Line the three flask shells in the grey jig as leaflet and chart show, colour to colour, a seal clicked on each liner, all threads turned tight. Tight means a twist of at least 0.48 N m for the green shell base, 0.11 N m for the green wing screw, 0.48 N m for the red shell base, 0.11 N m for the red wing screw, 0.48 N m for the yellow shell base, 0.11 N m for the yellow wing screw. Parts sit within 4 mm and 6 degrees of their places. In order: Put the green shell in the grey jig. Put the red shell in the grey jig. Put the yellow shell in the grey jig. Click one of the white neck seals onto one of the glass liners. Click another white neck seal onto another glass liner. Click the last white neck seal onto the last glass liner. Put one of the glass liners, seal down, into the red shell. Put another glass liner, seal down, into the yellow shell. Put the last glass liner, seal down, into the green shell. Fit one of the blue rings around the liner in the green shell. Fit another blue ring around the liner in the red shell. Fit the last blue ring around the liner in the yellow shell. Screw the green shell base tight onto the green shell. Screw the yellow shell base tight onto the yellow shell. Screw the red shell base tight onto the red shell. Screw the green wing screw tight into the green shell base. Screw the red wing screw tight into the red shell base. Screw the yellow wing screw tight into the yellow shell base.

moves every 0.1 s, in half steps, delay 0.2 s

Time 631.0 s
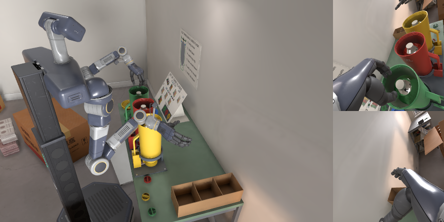C535 R527687476588531535535505407096t516474615i521620615m504620616r488620613l472616594e420709440 L452689603504600497415505552044t515483624i524424625m507424625r490460566l478461560e364674604

hold
B500500499
B501504492
B503511478
B504518462
B506524449
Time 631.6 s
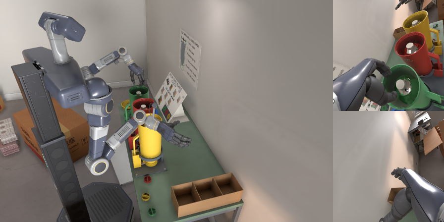C535 R526687475589531534534506406096t516474615i521620615m504620616r488620613l472616594e420709440 L453688602504600497415505553044t515483624i524424625m507424625r490460566l478461560e364674604

B508529439
B509531433
B509532431
B509531433
B508528439
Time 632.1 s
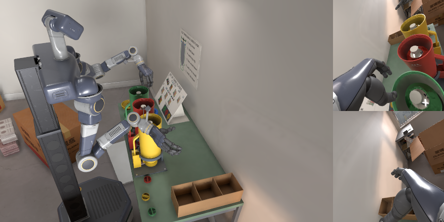C535 R516687459594531516515505401096t516474615i521620615m504620616r488620613l472616594e405709446 L469689599503600496428505569044t515483624i524424625m507424625r490460566l478461560e383674618

B506523448
B504518461
B503511477
L497498495
hold
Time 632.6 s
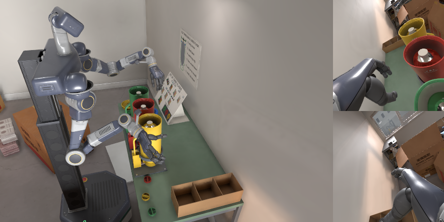C535 R501687445595531496494505400096t516474615i521620615m504620616r488620613l472616594e390709454 L486689591502600495444505583044t515483624i524424625m507424625r490460566l478461560e405674628

hold
hold
hold
hold
hold
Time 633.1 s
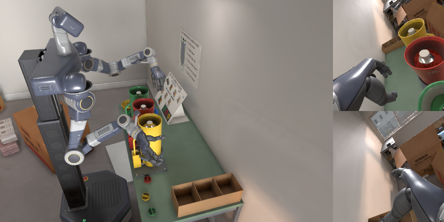C535 R501687443595531495493506400096t516474615i521620615m504620616r488620613l472616594e389709455 L487689590502600495445505583044t515483624i524424625m507424625r490460566l478461560e407674628

hold
L495518519500494500500
L493540544499490503500
L489562567498484504500
L485576581498480504500
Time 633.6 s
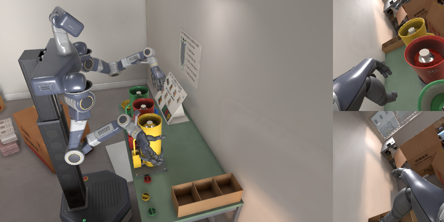C535 R501687443595531495493506400096t516474615i521620615m504620616r488620613l472616594e389709455 L486690592502600495443505582044t515483624i524424625m507424625r490460566l478461560e406675628

L484582586499478503500
L483582585499478503500e460524496
L479582582499478503500e463520496
L476584582501478502500e467520492
L475586580501476502500
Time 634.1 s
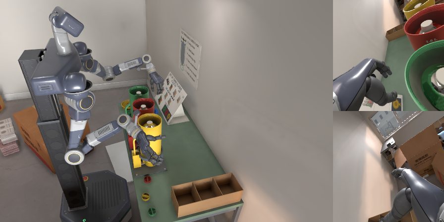C535 R501687444595531495493505400096t516474615i521620615m504620616r488620613l472616594e389709455 L483711613500600493429505571044t515483624i524424625m507424625r490460566l478461560e395683627

L476586577501476502500
L477590574504476502500
L476592570505476501500
L475596564506476499500
L475600557506476499500e495514487
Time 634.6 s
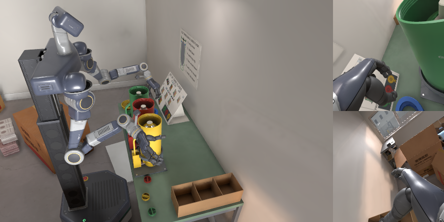C535 R500687444595531495493505400096t516474615i521620615m504620616r488620613l472616594e389709455 L477735635499600493415503553044t515483624i524424625m507424625r490460566l478461560e388688624

L479604547506476499500
L485602537506480499500
L491586520507486500500
L495564508505490501500
L498532501
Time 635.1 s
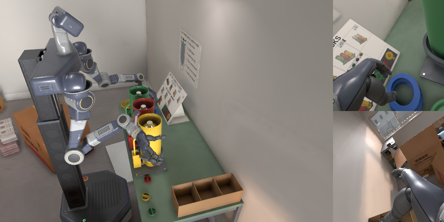C535 R500687444595531495493505400096t516474615i521620615m504620616r488620613l472616594e389709455 L471763650500600497406501534044t515483624i524424625m507424625r490460566l478461560e389692619

L497508499
L499498498
L499498498502500499500
hold
hold
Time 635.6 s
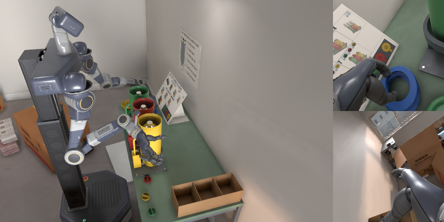C535 R501687444595531495493505400096t516474615i521620615m504620616r488620613l472616594e389709455 L471773651499600500404500530044t515483624i524424625m507424625r490460566l478461560e392693618

hold
hold
L499496498
L501496497
hold
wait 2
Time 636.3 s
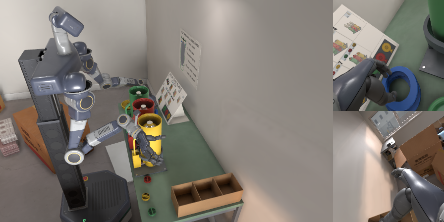C535 R501687444595531495493505400096t516474615i521620615m504620616r488620613l472616594e389709455 L471772651500600500405500530044t515483624i524424625m507424625r490460566l478461560e391693618

L495512499
L492528498
L495532499
L499528498t500504500i500495500m500495500
L499518498t500513500i500487500m500487500
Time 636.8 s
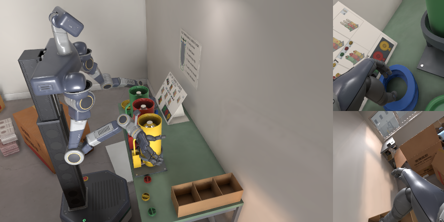C535 R500687444595531495493505400096t516474615i521620615m504620616r488620613l472616594e389709455 L470777651500600500405500530044t515483624i524424625m507424625r490460566l478461560e393693617

L497506499t500521500i500480500m500479500
L496498500t500524499i500476499m500474500
Lt501530497i500477498m499471499
L495500499t500538494i500477496m499470498
Lt501544491i501478494m498469496
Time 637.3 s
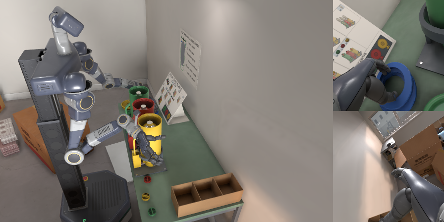C535 R500687444595531495493506400096t516474615i521620615m504620616r488620613l472616594e389709455 L470779651500600500404500530056t515482626i523411627m507412626r490460566l478461560e396692617

L495502499t501547489i502477491m498467494
L492504498t502550488i503475491m497465493
L492504498t503553486i503474490m497463491
L490502499t502557485i504473489m497461490
L488502500t503561482i505472488m496459488
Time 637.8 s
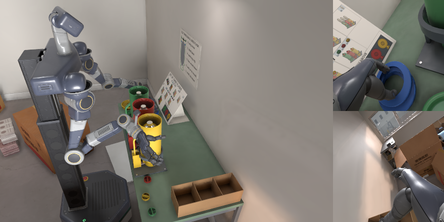C535 R501687444595531495493505400096t516474615i521620615m504620616r488620613l472616594e389709455 L469779652501600500404500530057t515479626i521406627m507407627r490460566l478461560e395693617

L490504499t505564479i505470487m496457487
L493504500t506565478i506469485m495456485
Li506468484m495456485
Lt507566478i507467484m494457486
Lt507567478i507467483
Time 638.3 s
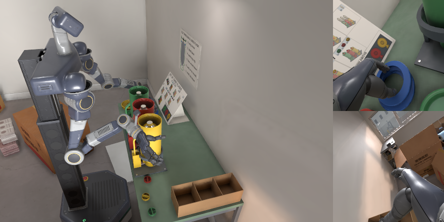C535 R500687443595531495493506400096t516474615i521620615m504620616r488620613l472616594e389709455 L468779652500600501405500530057t515477627i522403627m508405627r490460566l478461560e394693617

L495502496499500498500t508567478i508466482m493457486
Lt508567477i508465481
L496496498t508567478i508465481m492458486
L495472499497502499500t508568478i509465480m491458485
L491438501e457504509
L488406500497504499500t508569477m490459485e443502513
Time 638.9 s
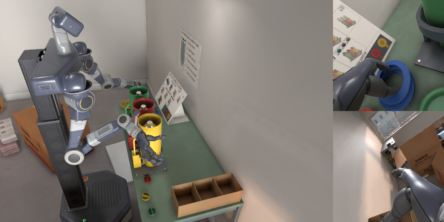C535 R501687444595531495493505400096t516474615i521620615m504620616r488620613l472616594e389709455 L467779652500600500405500530057t518474627i522401626m508403627r490460566l478461560e393693617

L485388495497506499500i510466480e448498515
L487380494497508499500m489460485e458490516
L489380493498508501500
L488380491498508501500m488460485
L487378489500510500500i511467480
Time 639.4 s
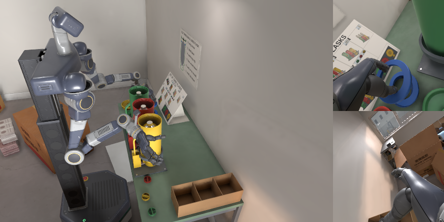C535 R500687444595531495493505400096t516474615i521620615m504620616r488620613l472616594e389709455 L465754652501600499406502534057t520473627i522400626m508403627r490460566l478461560e380693620

L486378485500510500500m487460485e483472526
L486380480500510500500e487468529
L484382473500510500500i512467480m486460485e490470527
L482384466500510500500e494472525
L482390455500510500500m485460485e497472523
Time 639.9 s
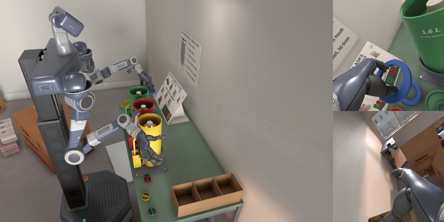C535 R501687444595531495493505400096t516474615i521620615m504620616r488620613l472616594e389709455 L461722649501600499409501542057t520473627i522400626m508402626r490460566l478461560e374688625

L482398443500510500500i513467481e498476520
L480412428498510501500m484460485e498482513
L481426414498510501500e500490507
L480440400498510501500t506570477e502496503
L479454394498510501500t505570477i514467481m483461485e504502500
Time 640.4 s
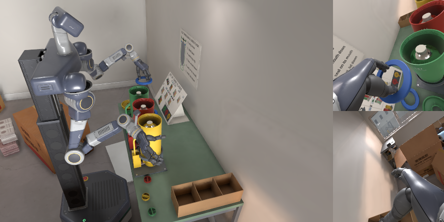C535 R501687444595531495493505400096t516474615i521620615m504620616r488620613l472616594e389709455 L457694635501600500414501550057t520473627i522400626m508402627r490460566l478461560e373681631

L478474401500510500500t504570477e506508494
L481496414500510500500m483461485e503516489
L484520435t504570477m482461485
L491532457499504503500t504570477
L494522478i515467481
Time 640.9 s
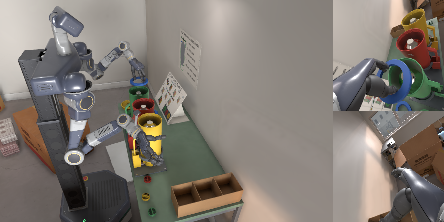C535 R501687444595531495493505400096t516474615i521620615m504620616r488620613l472616594e389709455 L451684609501600500419501558057t519473627i522400626m507402626r490460566l478461560e373683630

L498506492500502500500m482461485
Lm481461485
hold
Li516468481
Lm481461485
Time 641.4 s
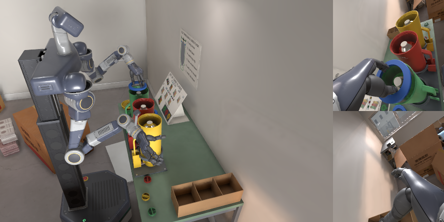C535 R501687444595531495493505400096t516474615i521620615m504620616r488620613l472616594e389709455 L450689603500600500420500560057t519473627i522400626m507402627r490460566l478461560e373686627

L498500501
Li516468481m482461485
L497500499i516468481
hold
hold
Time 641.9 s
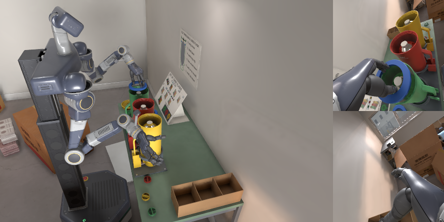C535 R501687444595531495493505400096t516474615i521620615m504620616r488620613l472616594e389709455 L450689604500600500420500560056t519472627i523400626m506402627r490460566l478461560e373686627

hold
Lm483461485
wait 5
L504518495
L508540493501500497500
L506548494i516468481
L502548496t504571478i515468481
L502548499
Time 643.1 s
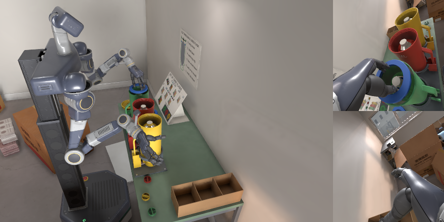C535 R501687444595531495493505400096t516474615i521620615m504620616r488620613l472616594e389709455 L451695603501600500420501560056t519472627i524400626m506402627r490460566l478461560e372689624

L499548498m484461485
L497542499i515468481e484516477
L499532498t504571478
L499516498t502571478
Li514468481
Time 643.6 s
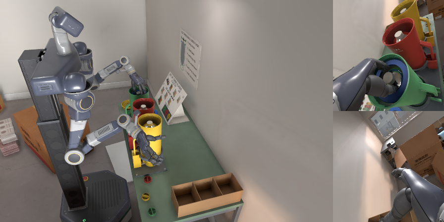C535 R501687444595531495493505400096t516474615i521620615m504620616r488620613l472616594e389709455 L451707603501600500420501560056t519471627i524399626m506401627r490460566l478461560e368696616

Lt502571478
hold
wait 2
L502506496t501552490i513489494m489492498
L508506493t500542493i512498496m490496499
L509506492t499539493i511501496m491499499
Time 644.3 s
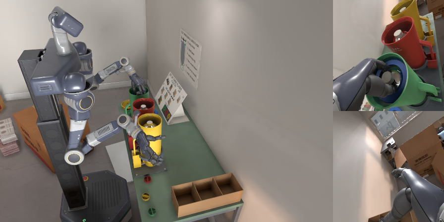C535 R500687443595531495493505400096t516474615i521620615m504620616r488620613l472616594e389709455 L451708603501600500420501560056t518471627i524399626m506401627r490460566l478461560e367696615

L509506495t499530493i507497494m493497499
L507502496t499532496i497490498m503493498
L504500495t498524500i494501501m505495499
L502500496t498521501i493508502
L502502499t500494500m503505500r500500499l501500499
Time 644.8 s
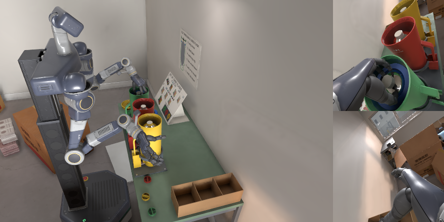C535 R501687443595531495493505400096t516474615i521620615m504620616r488620613l472616594e389710455 L454708601501600500420501560056t517486624i531413623m501416625r490460566l478461560e369696615

Lt500492499r500500498l501500498
L500498500t500495498m500503500
L499472498m500501500r500500498l500500498
L499444498t500497499i500504500m500502500
L498432497t500494500i500505500m500505500
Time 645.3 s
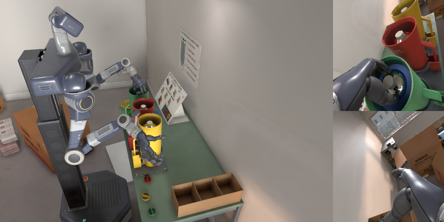C535 R501687444595531495493505400096t516474615i521620615m504620616r488620613l472616594e389709455 L455708601501600500420501560056t515490625i524420625m506419625r490460564l479461558e370696616

L498434497t500492499i500506499m500506499
L499460498t500497500i500501500m500501500r500500503l500500502
Li500497500r500500502
Lm500498501r500500502
L497498499t500499500i500499500m500501501r500500501
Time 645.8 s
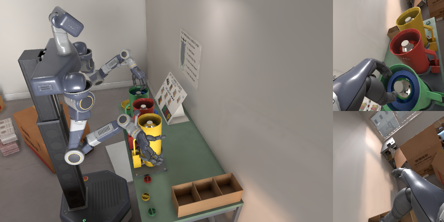C535 R501687444595531495493505400096t516474615i521620615m504620616r488620613l472616594e389709455 L455694600501600500420501560042t515483624i524426625m506424624r490460564l479461557e375689624

L506494515499498498500t500496500i500503500m500501500
L518492538501494497500t500499500i500501500m500501500
L531496563500490496500
L537504582498486497500
L539524589498484497500
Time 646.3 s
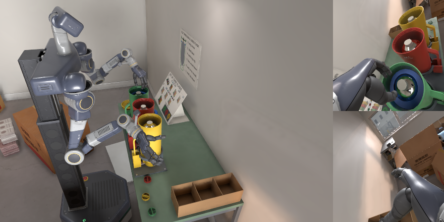C535 R500687443595531495493506400096t516474615i521620615m504620616r488620613l472616594e389709455 L457693604502600500419502558042t515482625i524425625m506423625r490460566l478461559e376688625

L534548584498484497500
L527570577499486498500e498508492
L518586569498486501500e496512489
L510594559498488501500e497520483
L507598551500488500500e499522479
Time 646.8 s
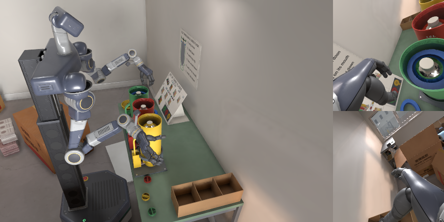C535 R501687444595531495493505400096t516474615i521620615m504620616r488620613l472616594e389709455 L467702627504600498412505547044t515483625i524424625m506423625r490460566l478461559e377687626

L504602546501488502500e502520480
L502604543501488502500e506516483
L500604539501488502500e509516483
L498604536501488502500e511514484
L497606534503488501500e515512486
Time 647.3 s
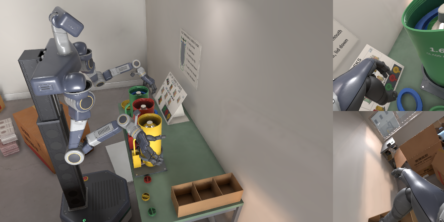C535 R501687444595531495493505400096t516474615i521620615m504620616r488620613l472616594e389709455 L469730642502600497407503536044t515483625i524424625m506423625r490460566l478461559e378692621

L495606531504488502500e521508488
L496608525504488502500e525508487
L500606519504490500500e533506489
L499588510504492500500e532502490
L498566504504494500500
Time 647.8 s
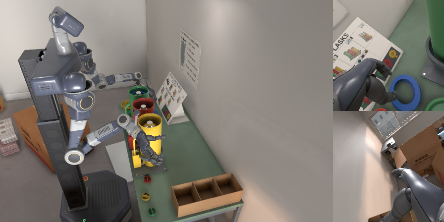C535 R501687444595531495493505400096t516474615i521620615m504620616r488620613l472616594e389710455 L469760651500600498403500525044t515483625i524424625m506423625r490460566l478461559e383695618

L498538501
hold
L499498498
hold
hold
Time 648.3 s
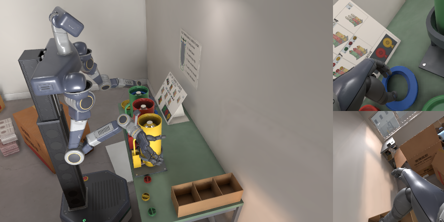C535 R501687444595531495493505400096t516474615i521620615m504620616r488620613l472616594e389709455 L469776653500600500402500521044t515483625i524424625m506423625r490460566l478461559e389695616

L498508497
L497522495
L495530496
L497530499t500502500i500498500m500499500
L497520499t500510500i500490500m500490500
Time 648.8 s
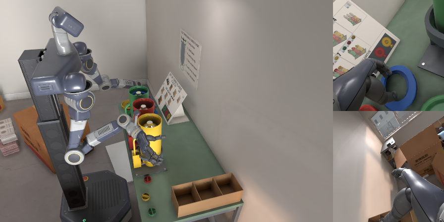C535 R501687444595531495493505400096t516474615i521620615m504620616r488620613l472616594e389709455 L468778652500600500402500521044t515483625i524424625m506423625r490460566l478461559e390695616

L497508499t500518500i500482500m500482500
Lt500524499i500476500m500476500
L496500498t500529497m500471499
L495500499t500534494i500481497m500469498
L495502499t501542491i501477494m500468497
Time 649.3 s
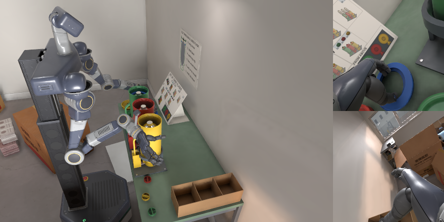C535 R500687444595531495493506400096t516474615i521620615m504620616r488620613l472616594e389709455 L468782653500600500402500521056t515485625i523413627m506416625r490460566l478461559e394694616

L495504499t501546488i501475492m499466495
L492504498t501549487i501473491m499463493
L492504498t501552485i502473490m499461491
L490504499t501556484i502473490m499459490
L490504499t502560481i502473490m499457488
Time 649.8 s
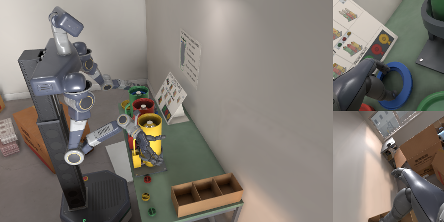C535 R500687443595531495493506400096t516474615i521620615m504620616r488620613l472616594e389709455 L467782653501600500402501521057t515480627i522407627m507409627r490460566l478461559e393695615

L487504498t502563478m498456487
Lt506564478m498455485
Lt507565477i502475491
Lt507565478i502476492
Li502477492
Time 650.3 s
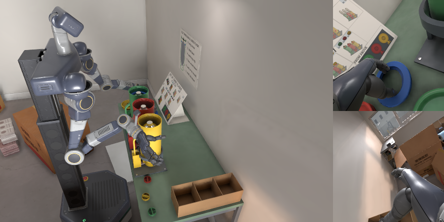C535 R501687443595531495493506400096t516474615i521620615m504620616r488620613l472616594e389709455 L466782653501600500402501521057t514478628i523405626m507407627r490460566l478461559e392695615

Lt507565478i502477493
Li502478493m497455485
L496502498t507565478i502479494
L495480499498500501500t508565478i502480494
L495448499498502501500t508565478i502481494
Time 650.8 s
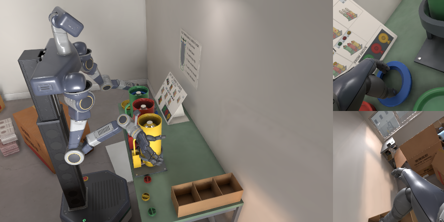C535 R500687444595531495493505400096t516474615i521620615m504620616r488620613l472616594e389709455 L466782653500600500402500521057t515478627i523404626m507406627r490460566l478461559e392695615

L503412493497506499500t509565478
L514390480496510500500i503480492m496455485e465492516
L525384469497514502500i503481494
L535388461497516502500t509565477
L541392452496516500500t509565477i503482495m495454485
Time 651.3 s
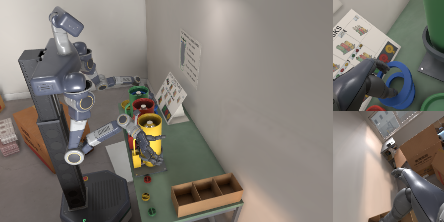C535 R500687444595531495493505400096t516474615i521620615m504620616r488620613l472616594e389709455 L467762651500600498404501527057t517479627i523405626m507407627r490460566l478461559e383695617

L544396446497516499500i502483495
L545400438499516498500e521476523
L542404433500514500500t508564477
L540408427500512500500i503483496m494453485
L537410422500512500500
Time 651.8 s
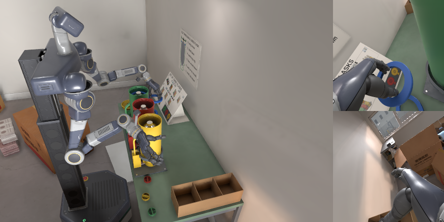C535 R501687444595531495493505400096t516474615i521620615m504620616r488620613l472616594e389709455 L479734636500600497409501541057t519480628i523406626m507409627r490460566l478461559e386691622

L533412415499514498500
L527414412501512497500i503482495e533474513
L517418408502512499500i503481494m493453485
L507420407502512499500t507563477i503480493
L495422405499512498500t508563477i503479493
